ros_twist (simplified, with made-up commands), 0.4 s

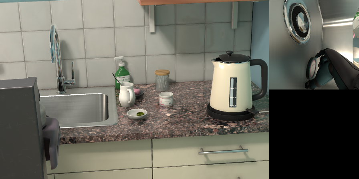R 643 -137 10, -49 -49 -72, 71 -71 0, 59, tips 13 -4 124, 14 97 124, 7 44 74, -10 40 66, -21 39 60. Camera -1260 -211 920, 94 -11 -31, -13 -99 -3

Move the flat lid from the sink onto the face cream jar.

twist: {linear: {x: 0.000, y: 0.000, z: 0.000}, angular: {x: 0.00, y: 0.00, z: 0.00}}
gripper: {position: 0.049}
thumb: {thumb_x: 0.001, thumb_y: 0.003, thumb_z: 0.000}
index: {index_x: 0.001, index_y: -0.006, index_z: -0.001}
middle: {middle_x: 0.000, middle_y: 0.000, middle_z: 0.000}
ring: {ring_x: 0.000, ring_y: 0.000, ring_z: 0.000}
little: {little_x: 0.000, little_y: 0.000, little_z: 0.000}
